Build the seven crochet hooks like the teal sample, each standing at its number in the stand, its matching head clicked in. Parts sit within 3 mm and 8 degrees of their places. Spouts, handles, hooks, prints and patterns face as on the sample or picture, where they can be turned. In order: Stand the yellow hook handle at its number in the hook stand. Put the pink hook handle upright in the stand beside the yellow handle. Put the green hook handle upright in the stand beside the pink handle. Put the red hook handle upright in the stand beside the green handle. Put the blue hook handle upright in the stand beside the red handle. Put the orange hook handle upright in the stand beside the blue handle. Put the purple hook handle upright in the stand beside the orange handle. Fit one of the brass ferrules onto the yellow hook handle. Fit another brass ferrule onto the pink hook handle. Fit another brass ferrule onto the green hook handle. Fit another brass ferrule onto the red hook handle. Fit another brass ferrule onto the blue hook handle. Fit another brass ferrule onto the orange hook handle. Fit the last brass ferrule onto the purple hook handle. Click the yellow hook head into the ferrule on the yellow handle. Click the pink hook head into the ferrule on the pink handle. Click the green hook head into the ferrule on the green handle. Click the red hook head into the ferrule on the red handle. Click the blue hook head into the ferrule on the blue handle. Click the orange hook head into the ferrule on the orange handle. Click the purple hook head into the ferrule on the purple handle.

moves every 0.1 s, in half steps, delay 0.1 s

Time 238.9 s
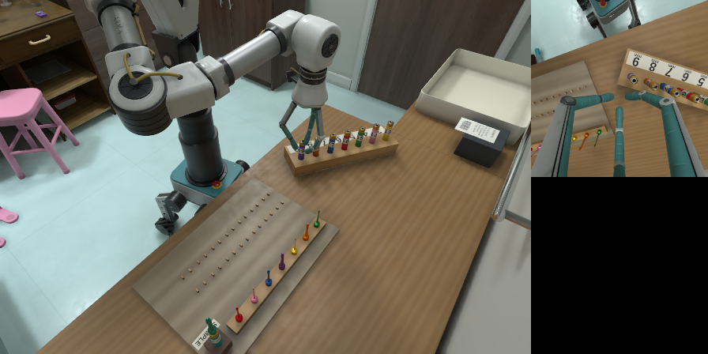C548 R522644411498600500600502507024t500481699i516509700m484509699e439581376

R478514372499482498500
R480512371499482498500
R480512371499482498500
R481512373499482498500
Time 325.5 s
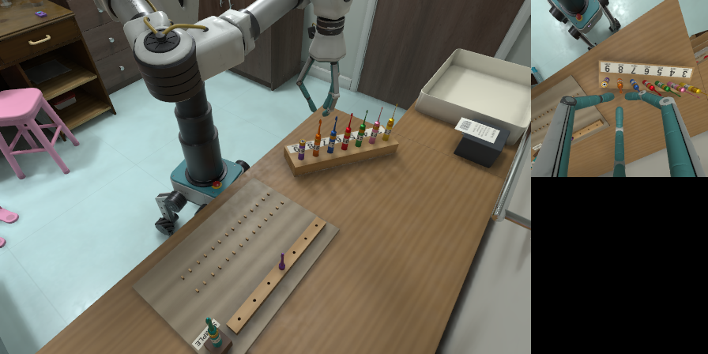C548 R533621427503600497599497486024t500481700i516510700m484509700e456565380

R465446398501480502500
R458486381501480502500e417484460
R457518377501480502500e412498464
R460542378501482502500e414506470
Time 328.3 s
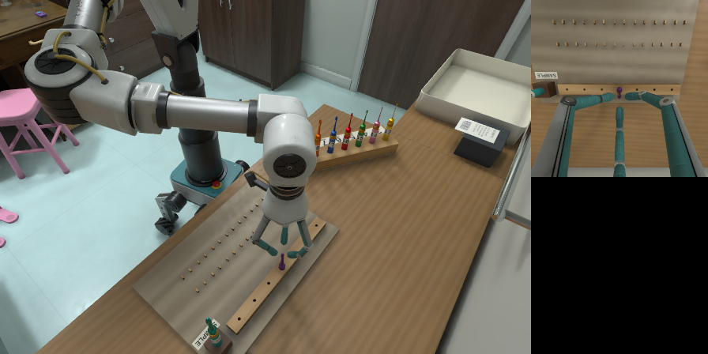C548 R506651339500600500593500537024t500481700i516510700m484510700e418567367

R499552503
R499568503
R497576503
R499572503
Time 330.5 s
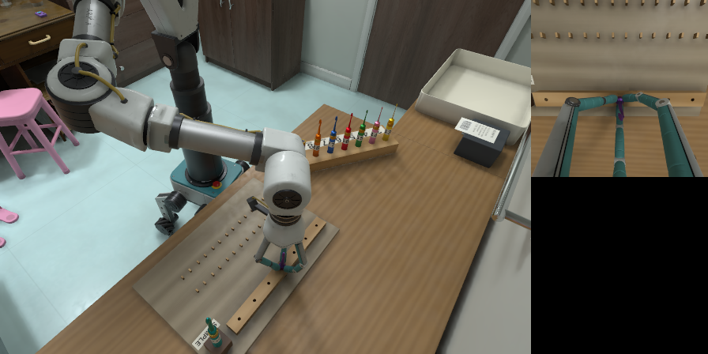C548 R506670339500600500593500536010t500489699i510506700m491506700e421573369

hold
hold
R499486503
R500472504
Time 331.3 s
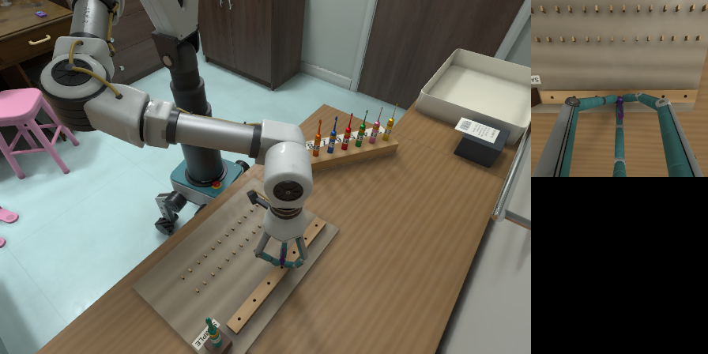C548 R506664340500600500594500535010t500489699i510506700m491506699e420571368

R521430609500524500500
R525446627500526500500
R526460635500526500500e511498500
R528466639500526500500e518500502
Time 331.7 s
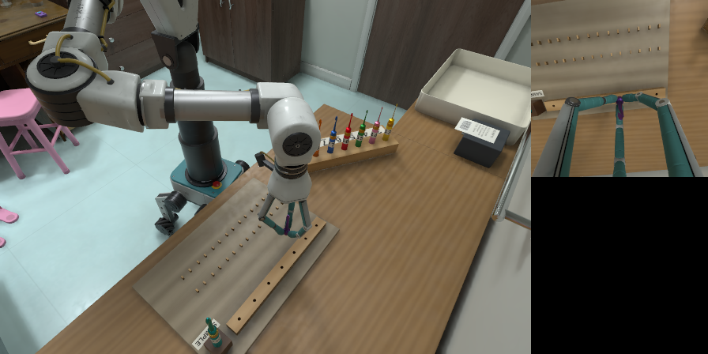C548 R509652355500600500597500523010t500489699i510506700m491506699e418568367

R528470641500524500500e529502504
R528472641501524502500
R528472641503526501500
R528472639503526501500
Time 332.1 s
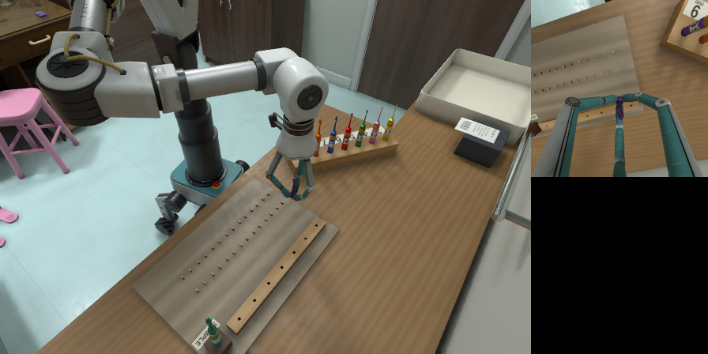C548 R514647378500600499600500509010t500489699i510506700m491506699e422568368

R526470640502526499500
R526470640500526500500
R527470637500526500500e564510519
R527472631500524500500e568510522
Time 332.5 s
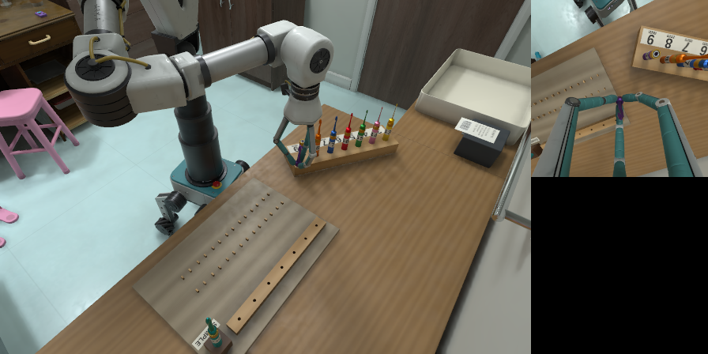C548 R518643400500600500600500494010t500489699i510506700m491506699e431571371

R523476615500520500500e561504520
R518480596502516499500e553508521
R513486570502512499500
R507490547502508499500t500513496m518491493
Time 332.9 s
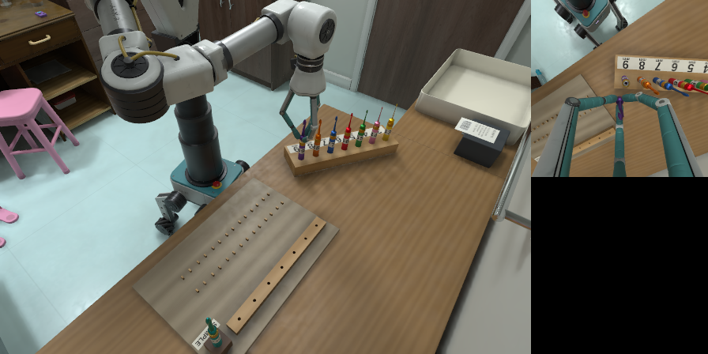C548 R522639420500600499598500482010t500489699i510506700m491506699e443572375

R503494525
R500496513
hold
hold
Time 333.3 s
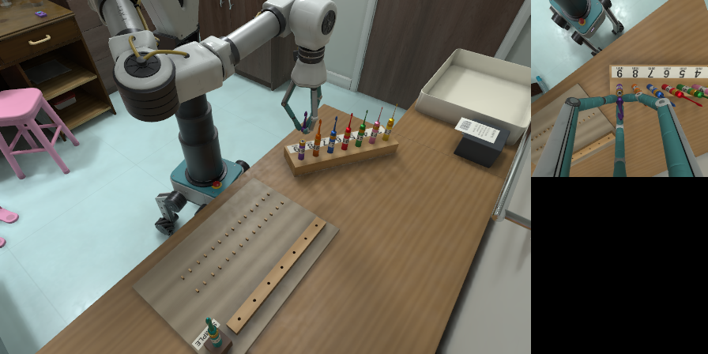C548 R523638426500600500598500478010t500489699i510506700m491506699e446573376

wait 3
R498498501
hold
Rm517489492
hold
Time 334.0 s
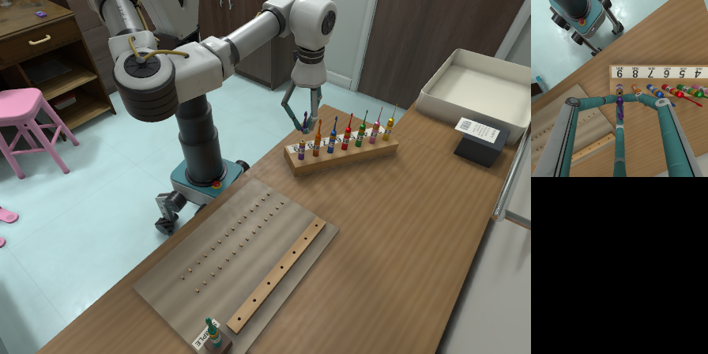C548 R523638426500600500598500478010t500489699i510506700m491506699e446573376

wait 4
R499506503498500501500t500519493i474485487m525486488
R500512504497500499500t500520492i472484486m527485487
R500520504m528484486
R499522503497500497500t500520492i472483486
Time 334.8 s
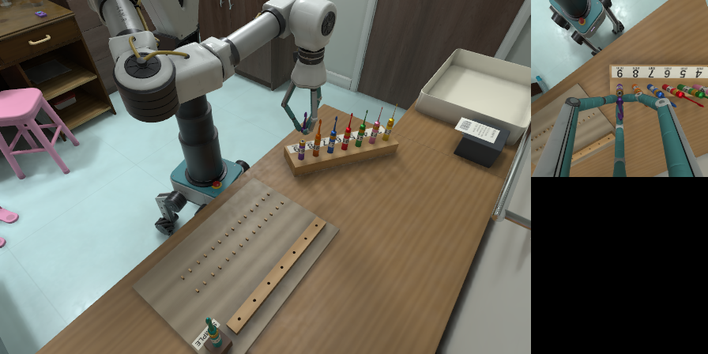C548 R523639426500600500598500478009t500489699i510506699m491506699e446574376

R499520503
R499516503497500497500
R499512503i472483485
R499512503
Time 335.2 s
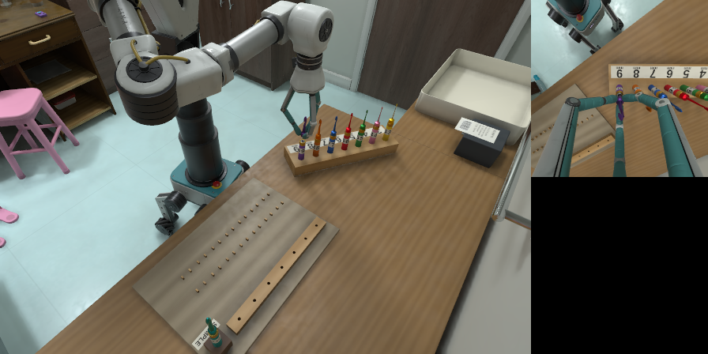C548 R523643426502600498598498478009t500489699i510506699m491506699e445575377

R499510503
R499510503
R499508503
R499510503
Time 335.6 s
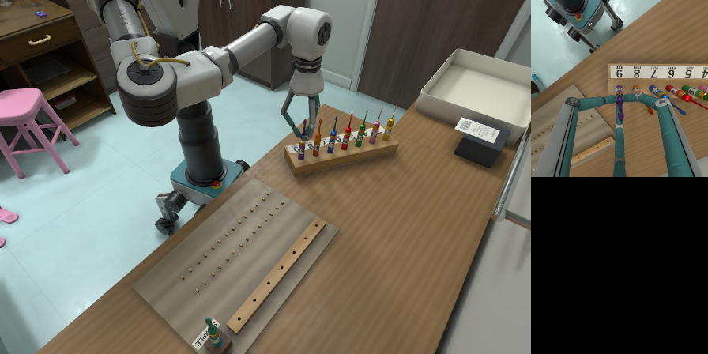C548 R523645426502600498598497478009t500489699i510506699m491506699e445576377

R499510503
R499514503
R499514503
R499516503
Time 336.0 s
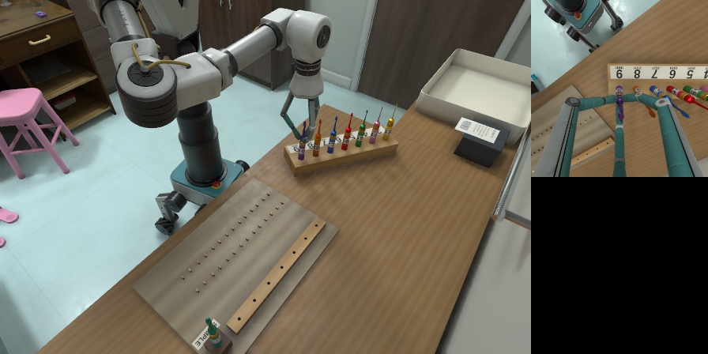C548 R523646426502600498598497478009t500489699i510506699m491506699e445577377

R499516503
R499516503
hold
hold
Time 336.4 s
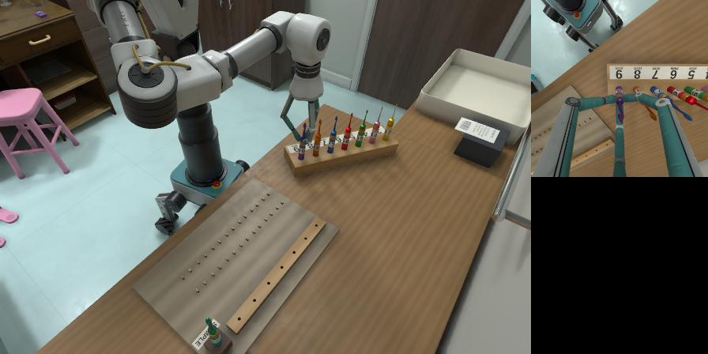C548 R523648426503600498598497478009t500490698i510506699m491506699e445578377

R496506501t500515495i479487491m521489491
R496502501t500505498i493496497m507496497
R498500501t500499500i501500500m499500500
R499498503t500499500i501500500m499500500
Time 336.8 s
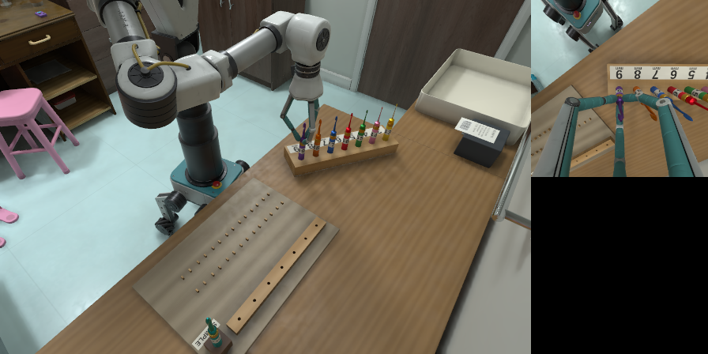C548 R523648426502600498598497478010t500489698i511506699m490506699e445578377

R499498503t500498500i501501500m499501500
Rt500498500i501501500m498501500
Rt500495500i503502500m495503500
Ri503502500
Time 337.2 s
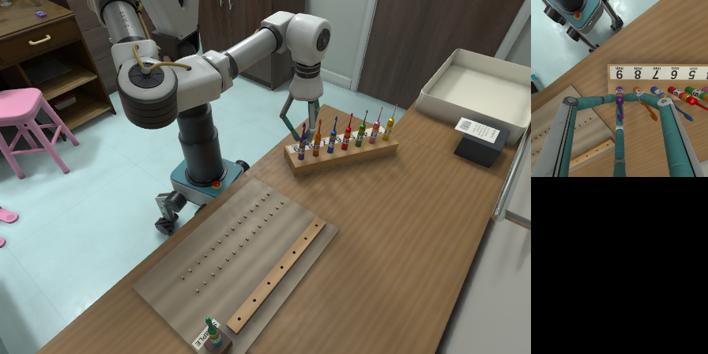C548 R523648426502600498598497478016t500486699i513508699m488507699e445578377

Rt500497501
Rm499500500
R499492503i501500500
R499482503
R499462503
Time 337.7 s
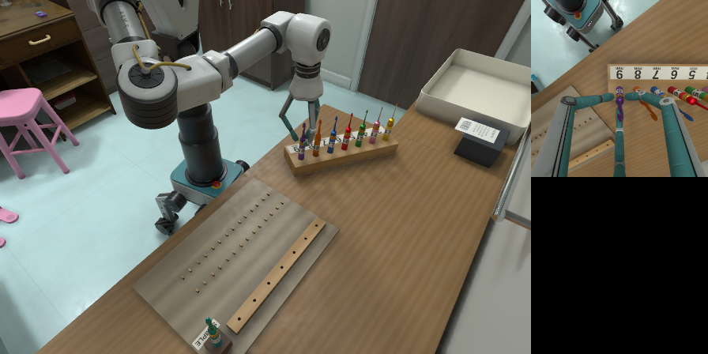C548 R523648426502600498598497478024t500482700i516509699m484509699e445578377

R499440503
R498414505
R495390508e506446487
R480380520
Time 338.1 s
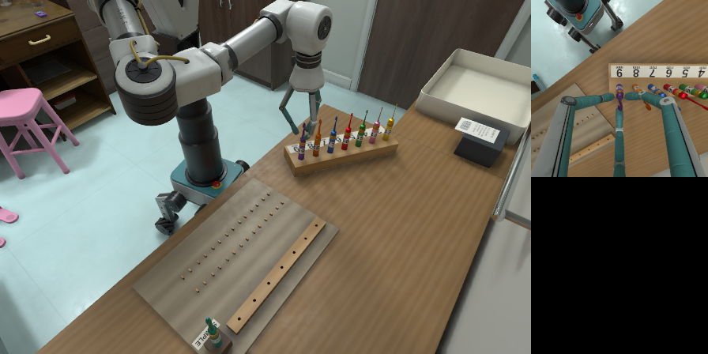C548 R523640426502600498598497478024t500482700i516509699m484509699e445575376

R460382536
R436408553e492436484
R420442566e486446484
R415476570
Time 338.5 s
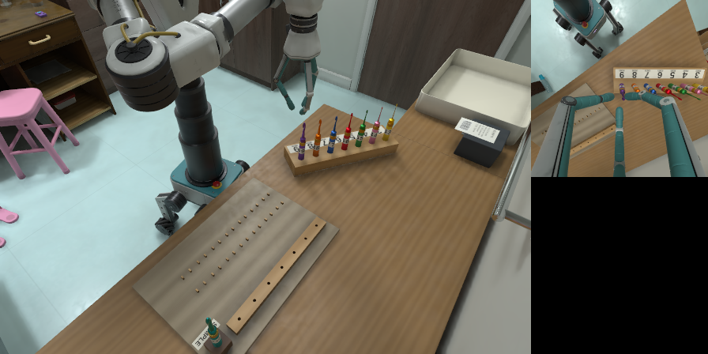C548 R518621430503600498598497478024t500482700i516509699m484509699e446565374

R422500565
R438510553
R458512537
R474508522
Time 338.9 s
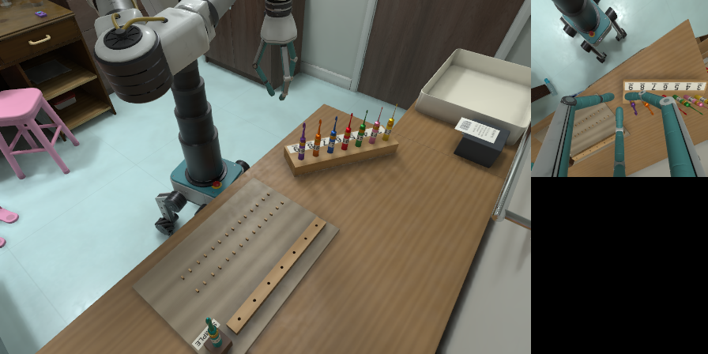C548 R505619440503600497598497478024t500482700i516509699m484509699e445561373

hold
R494500507
hold
hold
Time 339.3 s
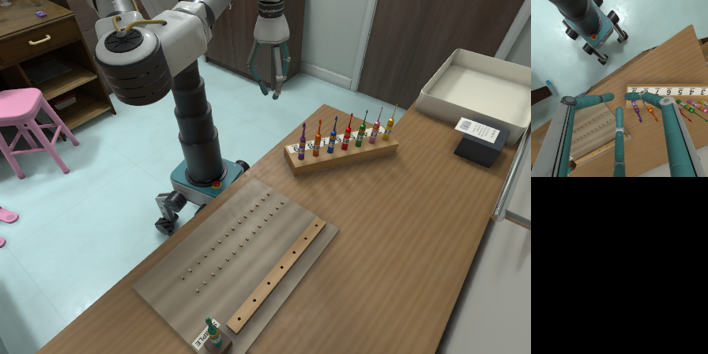C548 R501620443502600498598497478024t500482700i516509699m484509699e445562373

hold
hold
hold
hold
